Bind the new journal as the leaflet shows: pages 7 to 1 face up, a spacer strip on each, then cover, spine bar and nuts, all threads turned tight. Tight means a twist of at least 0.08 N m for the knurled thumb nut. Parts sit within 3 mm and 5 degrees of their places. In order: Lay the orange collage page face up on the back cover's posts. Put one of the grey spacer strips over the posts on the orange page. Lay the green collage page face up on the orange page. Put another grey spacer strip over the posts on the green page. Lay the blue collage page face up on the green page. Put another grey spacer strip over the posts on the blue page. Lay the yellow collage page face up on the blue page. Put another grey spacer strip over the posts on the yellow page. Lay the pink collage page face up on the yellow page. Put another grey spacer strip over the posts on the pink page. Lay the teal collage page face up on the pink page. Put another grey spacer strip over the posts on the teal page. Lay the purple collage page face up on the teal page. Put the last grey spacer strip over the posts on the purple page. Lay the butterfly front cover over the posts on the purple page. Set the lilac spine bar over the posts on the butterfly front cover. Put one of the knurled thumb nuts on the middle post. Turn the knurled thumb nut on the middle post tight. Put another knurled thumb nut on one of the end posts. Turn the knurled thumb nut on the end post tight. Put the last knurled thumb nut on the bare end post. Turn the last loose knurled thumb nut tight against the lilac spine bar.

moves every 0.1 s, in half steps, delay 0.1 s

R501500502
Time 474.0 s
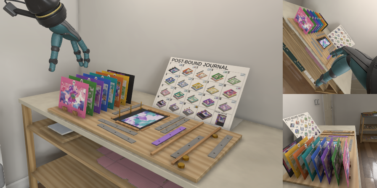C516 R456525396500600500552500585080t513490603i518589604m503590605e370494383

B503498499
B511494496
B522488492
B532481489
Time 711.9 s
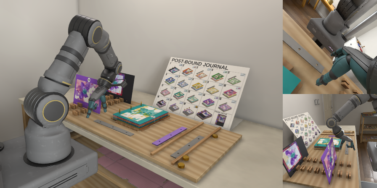C516 R457591487500600500437500423059t512491603i513589604m505537564e456505443

hold
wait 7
R542494469t500508500i500495501
R581492441500498500500t500513496i500491499
R604506421500496500500t500516489i500488494
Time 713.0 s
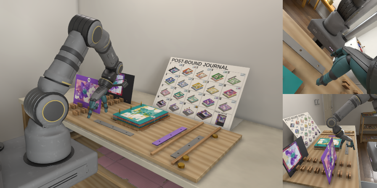C516 R460591485500600500437500422054t512494603i513585605m505537563e457505443

R601524424t500513488i500487487
R570528446t501512491i500489488
R540518470t502511496i501490493
Rt501504500i500501501
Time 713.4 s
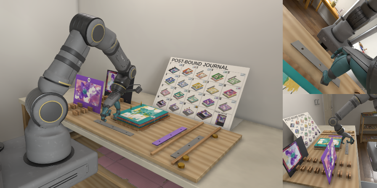C516 R474594474500600500438500422028t513512591i513568592m505537563e459504438

Rt500503499i501493498m501500498
Ri500497499m500500499
Rt500504499i500498498
Rt501513497i501493498m500500499
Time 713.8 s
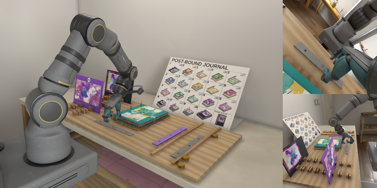C516 R475594473500600500438500421020t513517590i514563591m505537562e460504438

Rt501500500i500499500m500500501
Rt500504499i501491498m500500499
Rt500496501i500499501m500500501
Rt500496501i500502501
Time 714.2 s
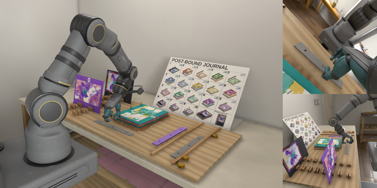C516 R475594473500600500438500421012t514522589i514557590m505537561e460504438

hold
hold
hold
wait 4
R500522500
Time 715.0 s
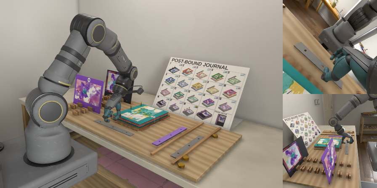C516 R475594473500600500438500421018t514518591i514561591m505537562e460504438

R500540500
R500546500
R500538500
R500524500
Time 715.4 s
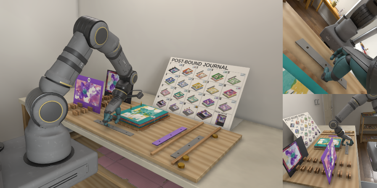C516 R475600473500600500438500422018t514518591i514561591m505537562e462506439

hold
hold
hold
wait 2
Rt499500500
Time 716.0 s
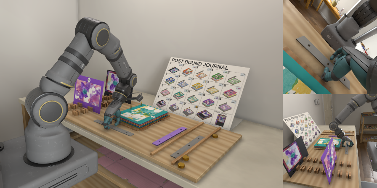C516 R475602473500600500438500421018t514518591i514561591m505537562e463507440

R502500499
Rt500503500i500497501
Rt501505500i500495501
Ri500495500
Ri501495500
Rt500502500i501495500
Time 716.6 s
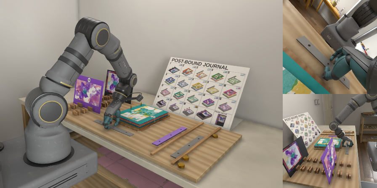C516 R475602473500600500438500421014t514521591i514558592m505537562e463507440

Rt500499500i501497500
Rt500501499i501496499m500500499
Rt500502498i500495498m500500498
Rt500504498
Rt500504499m500500498
Rt501505498i501495498
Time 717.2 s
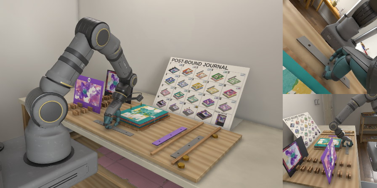C516 R475602473500600500438500421011t514522590i514555592m505537560e463507440

Ri501494498
Rt500506498m500500499
Ri501493497
Rt500507498i501492497m500500499
Rt501508497m500500499
Ri502491496m500500499
hold
Rt501510496i502490495m500500499
hold
Rt501511496i502489495m500500499
R500498500
R502496499t501512495i502488494m500500499
Rt501514494i501487493
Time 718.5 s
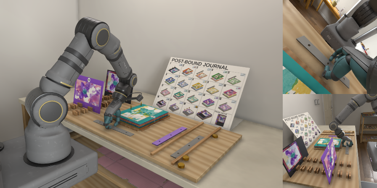C516 R475602473500600500438500422010t515523591i516554592m505537557e463507440

hold
Rt501515493i502486493m500500499
hold
Rt501517492i503485492m500500499
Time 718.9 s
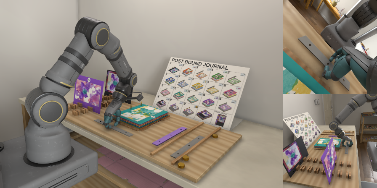C516 R475601473500600500438500421010t515522591i515554592m505537556e463507440

hold
Rt502518491i502484491m500500499
hold
Rt502519490i503483490
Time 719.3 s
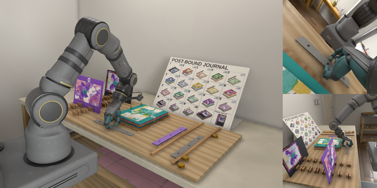C516 R475601473500600500438500421010t515522591i515554592m505537555e463507440

hold
Rt501520489i504482490m500501499
hold
Rt501521488i504481489m499496500
hold
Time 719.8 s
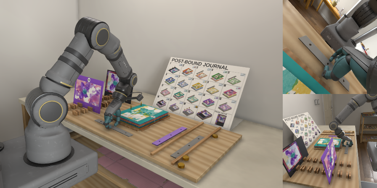C516 R475601473500600500438500421011t516522591i515554592m505538554e463507440

hold
hold
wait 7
R500492500
R500482500
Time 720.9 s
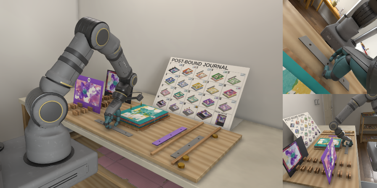C516 R475601473500600500438500421008t516523592i515554592m504533554e463507440

R500470500
R501458502
R502438499
R502422499
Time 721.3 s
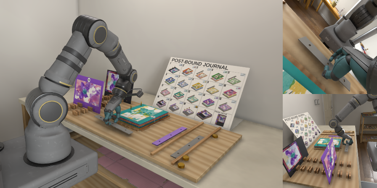C516 R475597473500600500438500421008t516523592i515554592m504533554e461505439

R502436499
R500460500
hold
hold
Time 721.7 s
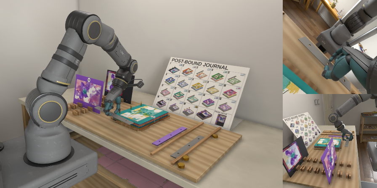C516 R475587473500600500438500421008t516523592i515554592m504533554e457502435

hold
hold
R514492515500518500500
R527482530500538500500
R537476543498554501500
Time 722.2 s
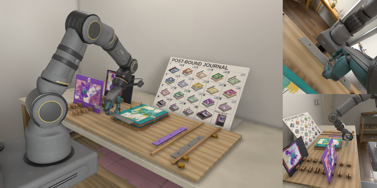C516 R475587473500600500438500422008t516523592i515554592m504533554e457502436

R539474546497560499500
R540474548497562499500
R539476549497562499500
R540478548499562498500
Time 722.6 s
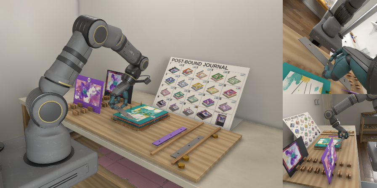C516 R480583480500600499419499442008t516523592i515554592m504533554e462506438

R539480549500562500500
R540484548500564500500
R540486548498564501500
R540490548497564499500
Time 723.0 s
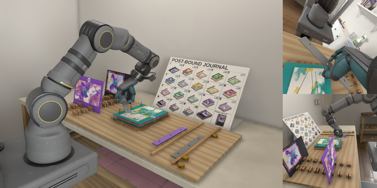C516 R487579489500600497403499478008t516523592i515554592m504533554e467509440

R540494548497562499500
R540498551499562498500
R540504551500562500500
R539508549500562500500
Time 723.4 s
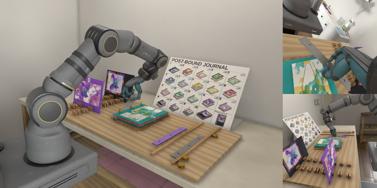C516 R492578495499600496400499508008t516523591i515554592m504533554e470513441

R540514548500562500500
R538536544499558498500
R533554541499552498500
R523550528499536498500
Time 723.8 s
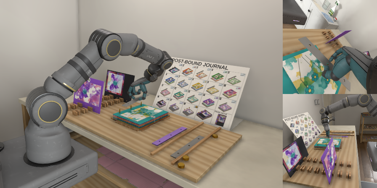C516 R499581504498600496411500545008t516523591i515554593m504533554e473515443

hold
hold
hold
hold
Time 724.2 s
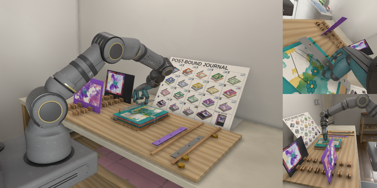C516 R502587508497600495419501559008t516523591i515554593m504533554e474518444

hold
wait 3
R474502512501500502500
R449506524
R440508529
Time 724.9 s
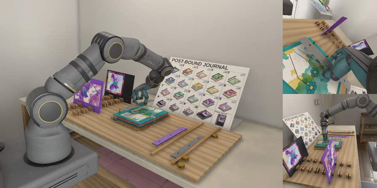C516 R501587509497600496419500559008t516523591i515554593m504533554e474517444

R452508526501502502500
R470506517
hold
R495506503
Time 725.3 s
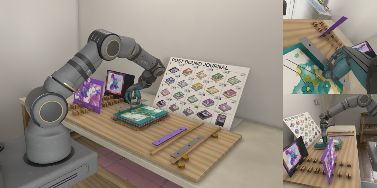C516 R493589513497600496420500559008t516523591i515554593m504533554e471515445

R498508501
R498508501
R498506501
R498504501
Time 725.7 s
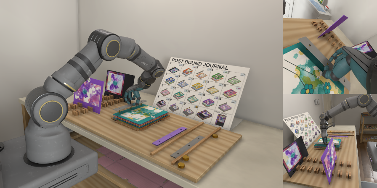C516 R493590513497600496420499559008t516523591i515554593m504533554e471515445

R502504499
hold
R502502499
hold
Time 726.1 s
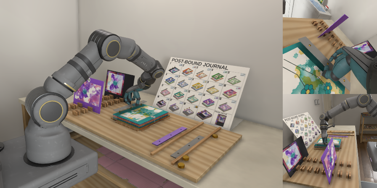C516 R492590513496600496420499559008t516523591i515554593m504533554e471516445

hold
R500512500
R502522499
R502522499
R502512499
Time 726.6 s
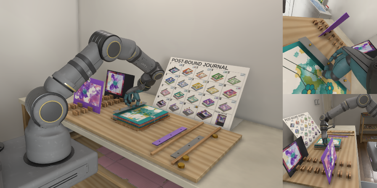C516 R492593513496600496420499559008t516523591i515554593m504533554e472516445

hold
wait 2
Rt500511495i502489495
Rt500499500i500499500
Ri500501500
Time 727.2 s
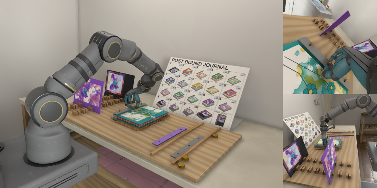C516 R493594513496600496420499559008t516523591i515554593m504533554e472517446

Rt500498500i500502500
Rt500497500i500503500
Rt499495500i499506499m501501503
Rt499497499m501501504
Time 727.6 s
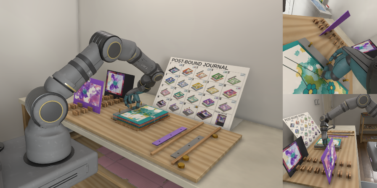C516 R493594513496600496420499559011t515521591i515556593m504533554e472517446

Rt499499499m501501504
Ri500501500m500502504
Rm500502504
R500494500
